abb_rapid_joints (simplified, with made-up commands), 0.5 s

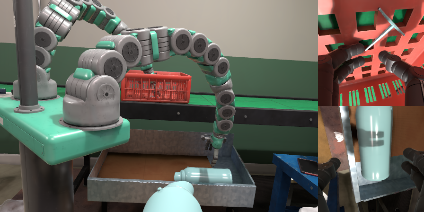R joints 3 26 9 17 34 11 -93, 737 -266 559, 22 30 -93, 68 64 37, 98, tips 0 -58 145, 12 57 146, -12 57 146. L joints -27 10 29 24 -82 10 -85, 723 131 835, 46 -10 -88, 65 72 26, 21, tips 0 21 145, 12 -18 145, -12 -17 146. Camera -316 -799 1061, 73 64 -21, 67 -74 6
T_ROB_R: MoveAbsJ [3.4,25.7,8.6,17.2,33.9,10.7,-93.4], v10, fine, tool0;
T_ROB_R: g_MoveTo 97.9;
T_ROB_R: Set_thumb [0.0,-57.9,145.5];
T_ROB_R: Set_index [11.5,57.0,146.4];
T_ROB_R: Set_middle [-11.5,57.1,146.4];
T_ROB_L: MoveAbsJ [-27.1,10.4,28.5,24.3,-81.6,10.1,-85.4], v10, fine, tool0;
T_ROB_L: g_MoveTo 20.9;
T_ROB_L: Set_thumb [0.0,20.5,145.5];
T_ROB_L: Set_index [11.5,-18.1,144.7];
T_ROB_L: Set_middle [-11.5,-16.8,146.3];

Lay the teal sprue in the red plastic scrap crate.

T_ROB_R: g_MoveTo 98.1;
T_ROB_R: Set_thumb [0.0,-58.2,145.4];
T_ROB_R: Set_index [11.5,57.4,146.3];
T_ROB_R: Set_middle [-11.5,57.5,146.3];
T_ROB_L: MoveAbsJ [-27.2,10.4,28.5,24.3,-81.5,10.1,-85.5], v10, fine, tool0;
T_ROB_L: g_MoveTo 57.0;
T_ROB_L: Set_thumb [0.0,32.9,145.4];
T_ROB_L: Set_index [11.5,-51.4,144.7];
T_ROB_L: Set_middle [-11.5,-31.8,146.8];
